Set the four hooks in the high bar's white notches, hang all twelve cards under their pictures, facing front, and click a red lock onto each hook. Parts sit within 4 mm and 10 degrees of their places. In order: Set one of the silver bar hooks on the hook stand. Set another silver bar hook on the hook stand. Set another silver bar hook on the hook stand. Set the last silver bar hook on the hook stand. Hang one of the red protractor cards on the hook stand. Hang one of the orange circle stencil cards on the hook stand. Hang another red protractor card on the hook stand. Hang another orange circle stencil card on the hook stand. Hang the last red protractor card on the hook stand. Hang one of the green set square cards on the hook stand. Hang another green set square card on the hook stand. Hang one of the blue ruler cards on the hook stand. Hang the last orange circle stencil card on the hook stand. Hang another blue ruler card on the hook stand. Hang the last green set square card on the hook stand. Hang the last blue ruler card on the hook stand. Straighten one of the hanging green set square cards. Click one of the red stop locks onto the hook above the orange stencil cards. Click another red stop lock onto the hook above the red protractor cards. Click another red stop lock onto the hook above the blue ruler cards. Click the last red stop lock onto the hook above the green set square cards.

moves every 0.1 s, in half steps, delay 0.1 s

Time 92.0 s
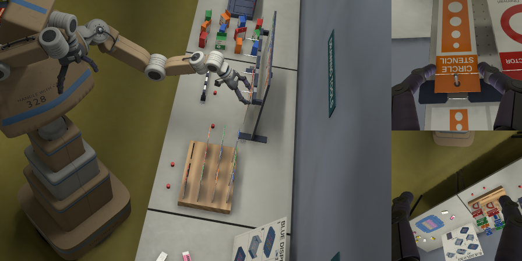C555 R417798510507600493571500571126t500426646i500574647e360760491 L580870562570571489516500599061t500539646i500462647e479858584

Lt500503500i500497500
Lt500505500i500495500
Lt500506500i500494500
hold
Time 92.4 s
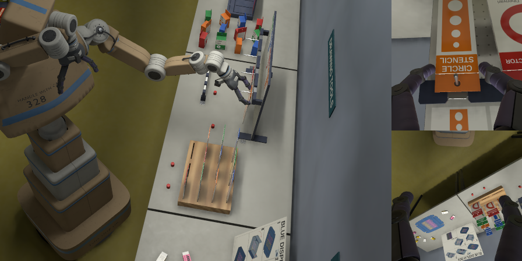C555 R417798510507600493571500571126t500426646i500574647e360760491 L580870562570570489516500599067t500542646i500459647e479858584

Lt500502500
Li500499500
L486496502
L473496503t500506500i500494500
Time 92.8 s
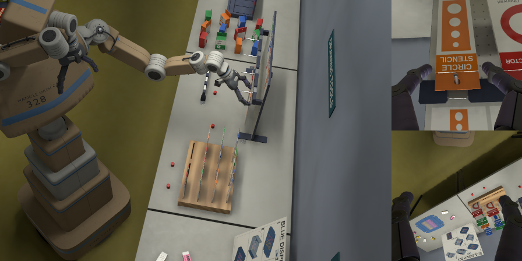C555 R417798510507600493571500571126t500426646i500574647e360760491 L580870562570570489516500599075t500546646i500454647e479858584

L451496502t500508500i500492500
L432496499
L417496485
L412498464
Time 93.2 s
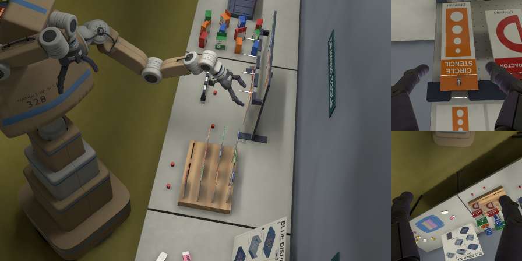C555 R417798510506600493571500571126t500426646i500574647e360760491 L571870562570570489516500599088t500553646i500448647e474864584

L413500440
L415500422
L419500411
L419500409
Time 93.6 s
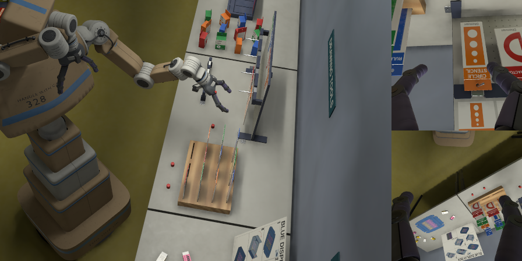C555 R417798510506600493571500571126t500426646i500574647e360760491 L554870552570570489515500599091t500554646i500447647e467872584

L419498407
L421498409
L421498409e515482480
L417500407
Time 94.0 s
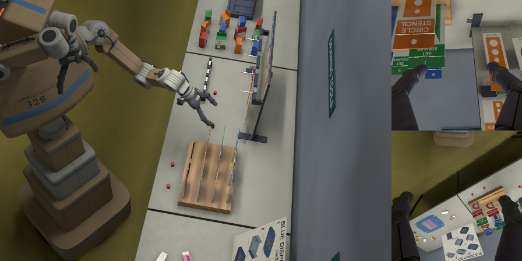C555 R417798510506600493571500571126t500426646i500574647e360760491 L539871533571570489515500599091t500554646i500447647e468871584

L419498409
L417498407
L420500405
L425506408
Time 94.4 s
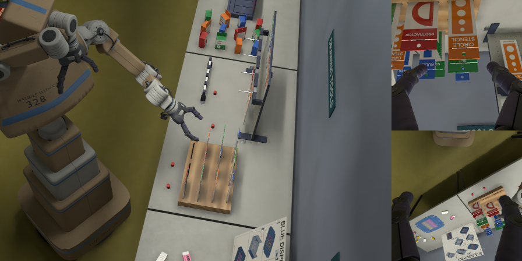C555 R417798510507600493571500571126t500426646i500574647e360760491 L523872514571570489515500599091t500554646i500447647e470867577

L435516409
L447530410
L461548408
L473560410
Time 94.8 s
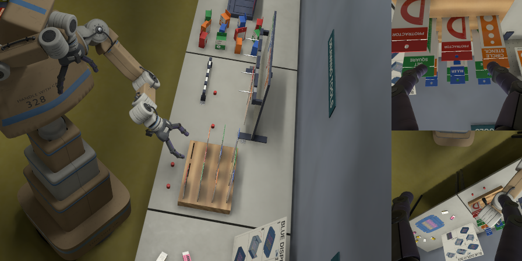C555 R417798510507600493571500571126t500426646i500574647e360760491 L510876495570570490515499599091t500554646i500447647e469862563

L481562417
L485554429
L489542446
L492528465
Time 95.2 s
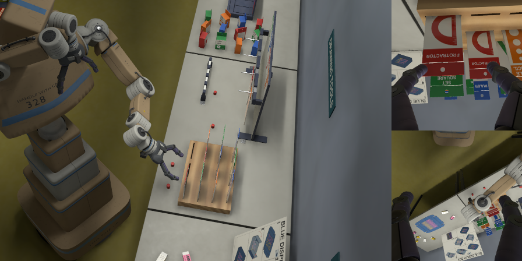C555 R417798510507600493571500571126t500426646i500574647e360760491 L506888478570570490515499599091t500554646i500447647e463859551

L496510485
L497502496
hold
hold
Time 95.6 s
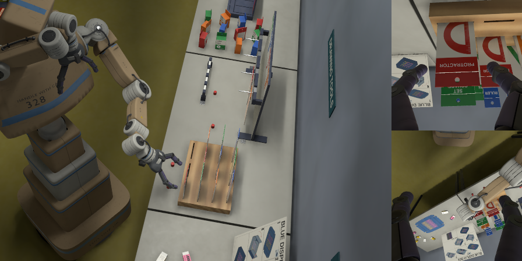C555 R417798510507600493571500571126t500426646i500574647e360760491 L505892473570570489516500599091t500554646i500447647e461857548

L506500501
L514504498
L525506495
L531506494
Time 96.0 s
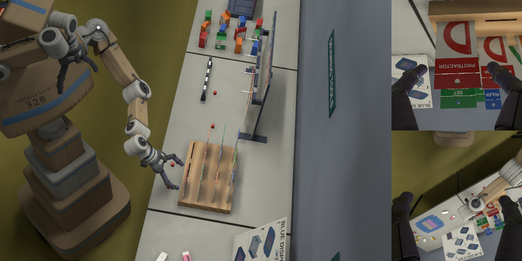C555 R417798510507600493571500571126t500426646i500574647e360760491 L508893473570571489516500599091t500554646i500447647e461857547

L529504496500502500500
L518500498
L508498501
hold
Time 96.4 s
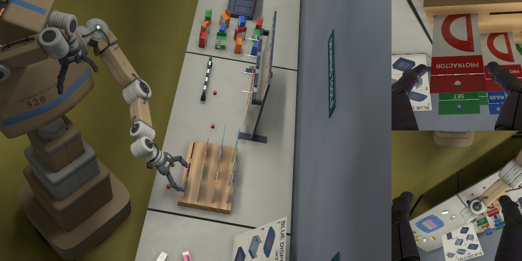C555 R417798510507600493571500571126t500426646i500574647e360760491 L513894472570571489516500599091t500554646i500447647e461855546

hold
Lt500492500i500505500
hold
hold
Lt500499500i500505500
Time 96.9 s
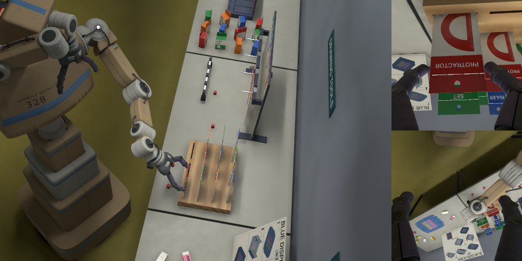C555 R417798510507600493571500571126t500426646i500574647e360760491 L513894472570571489516500599082t500549646i500450647e461855546

Lt500504500i500502500
Lt500499500i500508500
Lt500493500i500512500
Lt500489500i500517499
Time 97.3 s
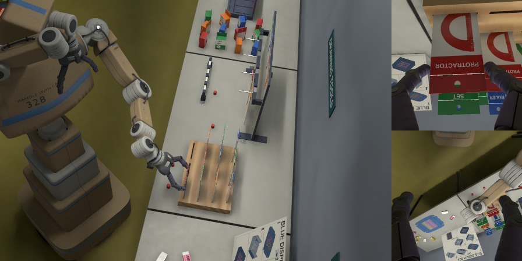C555 R417798510507600493571500571126t500426646i500574647e360760491 L513894472570571489516500599081t500550646i500452647e461855546

Lt500488500i500516499
Li500516499
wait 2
L496488499
L496478499
L498460502
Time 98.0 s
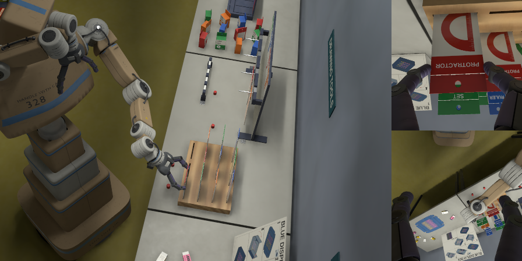C555 R417798510507600493571500571126t500426646i500574647e360760491 L513894472570571489516500599077t500548646i500454647e461855546

L498448504
L497436506
L498436512
L504442533
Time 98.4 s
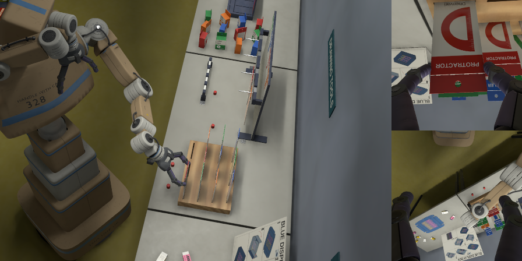C555 R417798510507600493571500571126t500426646i500574647e360760491 L513885472570571488517500599077t500548646i500454647e463853546

L511454558
L517466585
L519474601
L522478614
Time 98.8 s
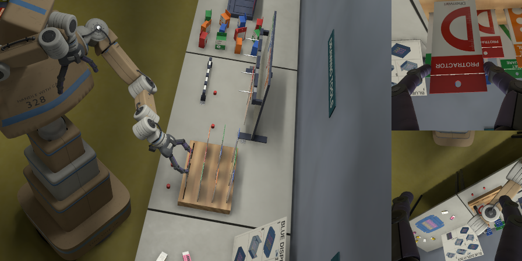C555 R417798510507600494571500571126t500426646i500574647e360760491 L516875483570571488517500599077t500548646i500454647e467856554

L521478616
L523480618
L524482614
L530486613502498498500
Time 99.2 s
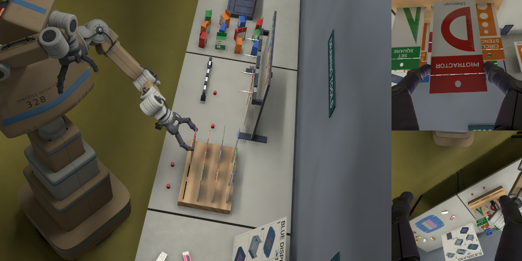C555 R417798510507600493571500571126t500426646i500574647e360760491 L520871506570571488517501599077t500548646i500454647e469866570

L536490610e493526566
L545496607
L553502608
L555506602
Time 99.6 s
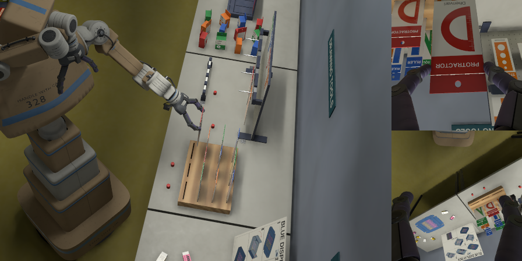C555 R417798510507600493571500571126t500426646i500574647e360760491 L528869529570570488517500599077t500548646i500454647e467872583

L556506600
L555506602
L555506602
L557508602
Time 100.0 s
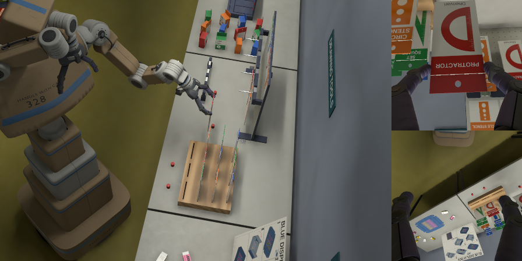C555 R417798510507600493571500571126t500426646i500574647e360760491 L540871550570570488517500599077t500548646i500454647e462877587

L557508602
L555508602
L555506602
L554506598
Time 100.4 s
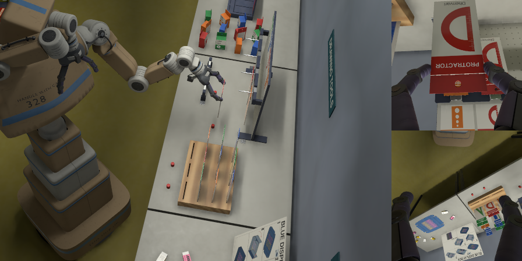C555 R417798510507600493571500571126t500426646i500574647e360760491 L552873571570571488517500599077t500548646i500454647e461877584

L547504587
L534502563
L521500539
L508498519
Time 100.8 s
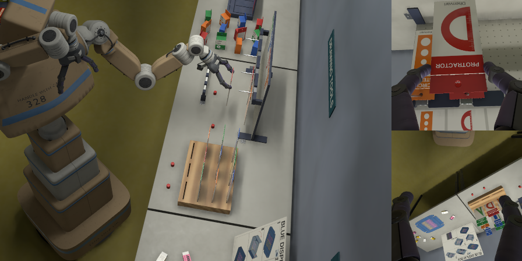C555 R417798510507600493571500571126t500426646i500574647e360760491 L562875589570570488517500599077t500548646i500454647e467872583

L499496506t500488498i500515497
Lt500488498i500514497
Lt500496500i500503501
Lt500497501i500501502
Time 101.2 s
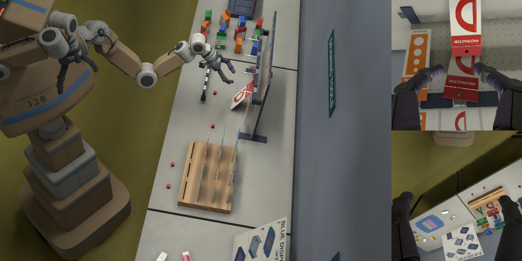C555 R417798510507600493571500571126t500426646i500574647e360760491 L564875592570570489516499599039t500531645i500476644e468871584

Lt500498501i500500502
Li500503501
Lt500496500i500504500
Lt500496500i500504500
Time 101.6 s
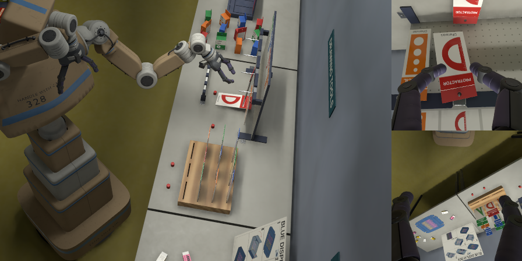C555 R417798510507600493571500571126t500426646i500574647e360760491 L564875592570570489516499599033t500527646i500477646e468871584

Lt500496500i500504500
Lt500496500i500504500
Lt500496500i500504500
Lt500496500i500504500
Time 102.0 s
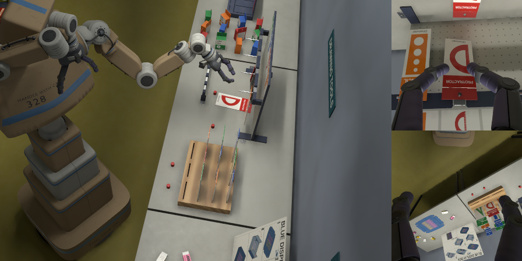C555 R417798510507600493571500571126t500426646i500574647e360760491 L564875592570570489516499599025t500523646i500482646e468871584

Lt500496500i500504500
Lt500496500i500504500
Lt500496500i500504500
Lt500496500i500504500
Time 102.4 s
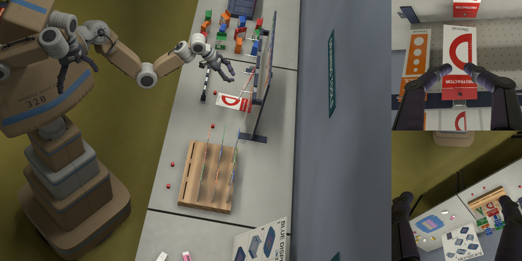C555 R417798510507600493571500571126t500426646i500574647e360760491 L564875592570570489516499599015t500518646i500486646e468871584

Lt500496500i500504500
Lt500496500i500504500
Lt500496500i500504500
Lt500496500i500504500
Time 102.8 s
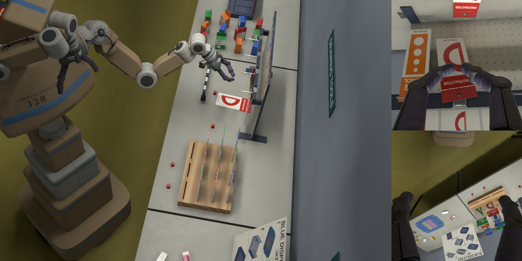C555 R417798510507600493571500571126t500426646i500574647e360760491 L564875592570570489516499599006t500513646i500490646e468871584

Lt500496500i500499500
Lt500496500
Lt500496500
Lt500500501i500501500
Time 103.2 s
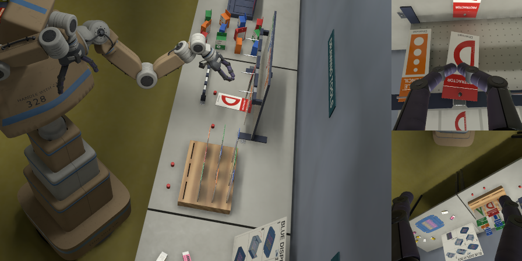C555 R417798510507600493571500571126t500426646i500574647e360760491 L564875592570570489516499599000t500508646i500492646e468871584

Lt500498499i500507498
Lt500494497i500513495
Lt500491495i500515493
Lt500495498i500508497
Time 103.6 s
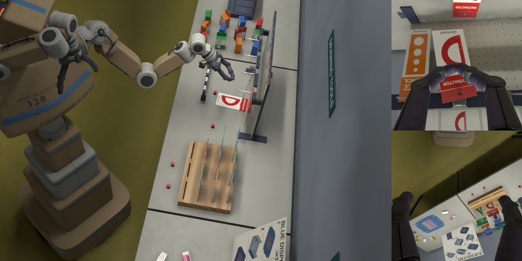C555 R417798510507600493571500571126t500426646i500574647e360760491 L564875592570570489516499599000t500507646i500494646e468871584

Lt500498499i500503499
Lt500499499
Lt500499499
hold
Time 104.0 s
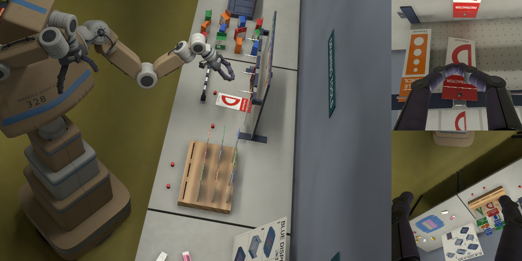C555 R417798510507600493571500571126t500426646i500574647e360760491 L564875592570570489516499599000t500507646i500494646e468871584

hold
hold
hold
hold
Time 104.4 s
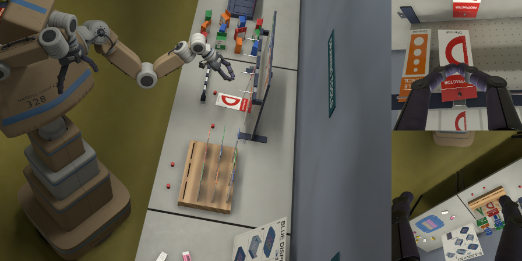C555 R417798510507600493571500571126t500426646i500574647e360760491 L564875592570570489516499599000t500508645i500494646e468871584

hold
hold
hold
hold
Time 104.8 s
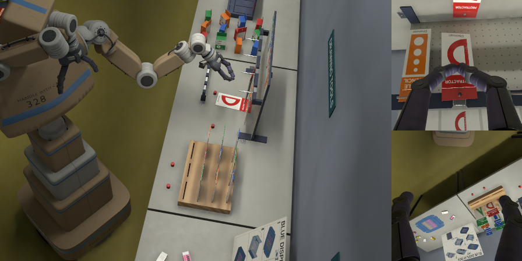C555 R417798510507600493571500571126t500426646i500574647e360760491 L564875592570570489516499599000t500508645i500494646e468871584

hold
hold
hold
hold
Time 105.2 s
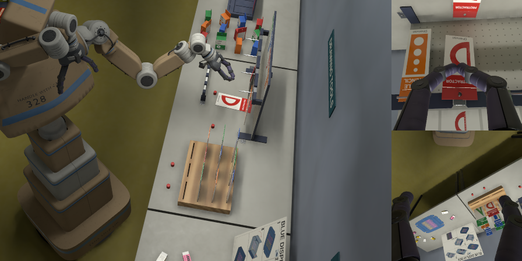C555 R417798510507600493571500571126t500426646i500574647e360760491 L564875592570570489516499599000t500508645i500494646e468871584

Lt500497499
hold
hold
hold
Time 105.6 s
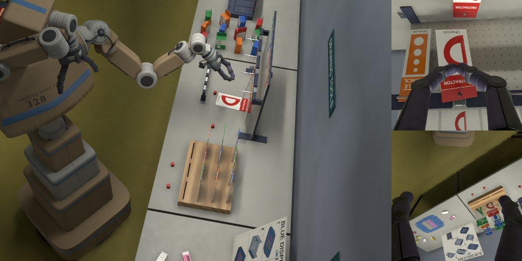C555 R417798510507600493571500571126t500426646i500574647e360760491 L564875592570570489516499599000t500507645i500494646e468871584

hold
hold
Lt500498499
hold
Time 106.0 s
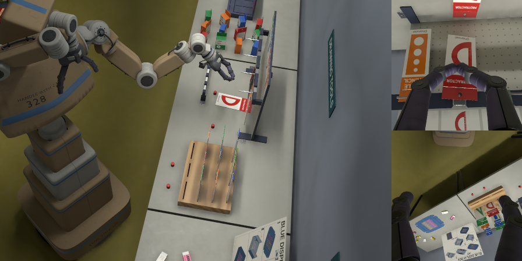C555 R417798510507600493571500571126t500426646i500574647e360760491 L564875592570570489516499599000t500507645i500494646e468871584

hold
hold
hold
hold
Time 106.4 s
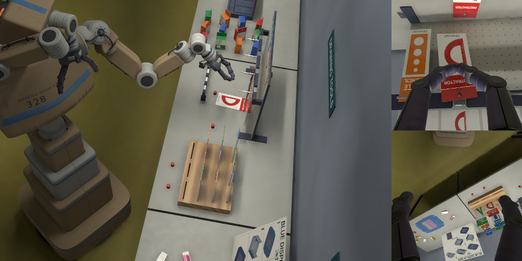C555 R417798510507600493571500571126t500426646i500574647e360760491 L564875592570570489516499599000t500508645i500494646e468871584

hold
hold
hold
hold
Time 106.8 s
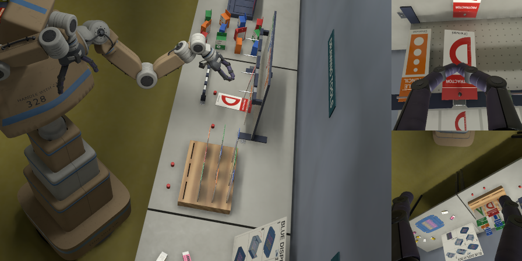C555 R417798510507600493571500571126t500426646i500574647e360760491 L564875592570570489516499599000t500508645i500494646e468871584

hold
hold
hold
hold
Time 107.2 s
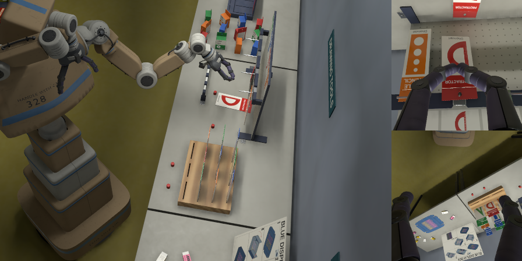C555 R417798510507600493571500571126t500426646i500574647e360760491 L564875592570570489516499599000t500508645i500494646e468871584

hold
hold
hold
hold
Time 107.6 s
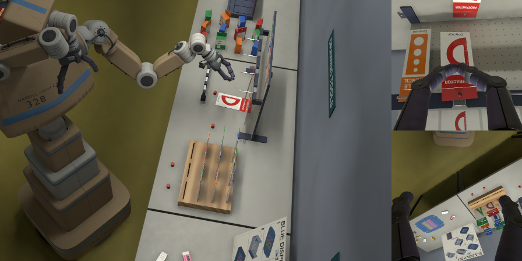C555 R417798510507600493571500571126t500426646i500574647e360760491 L564875592570570489516499599000t500508645i500494646e468871584

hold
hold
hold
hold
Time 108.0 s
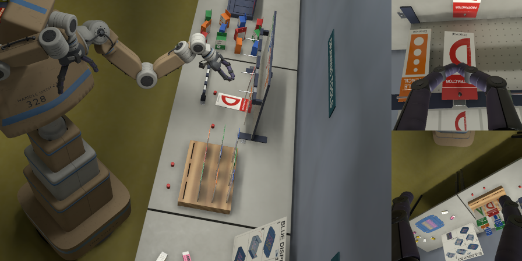C555 R417798510507600493571500571126t500426646i500574647e360760491 L564875592570570489516499599000t500508645i500494646e468871584

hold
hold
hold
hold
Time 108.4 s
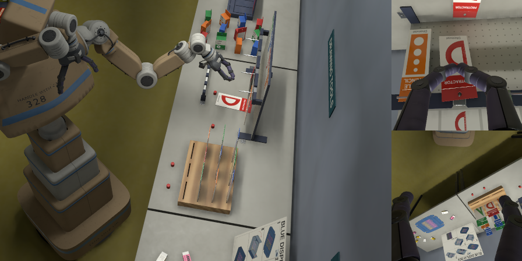C555 R417798510507600493571500571126t500426646i500574647e360760491 L564875592570570489516499599000t500508645i500494646e468871584

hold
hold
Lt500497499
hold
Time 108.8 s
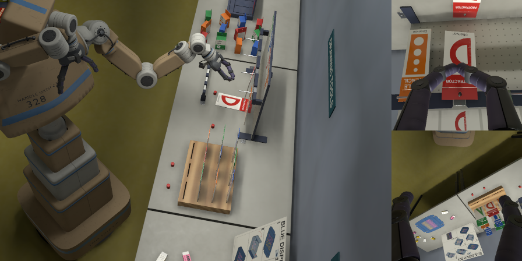C555 R417798510507600493571500571126t500426646i500574647e360760491 L564875592570570489516499599000t500508645i500494646e468871584

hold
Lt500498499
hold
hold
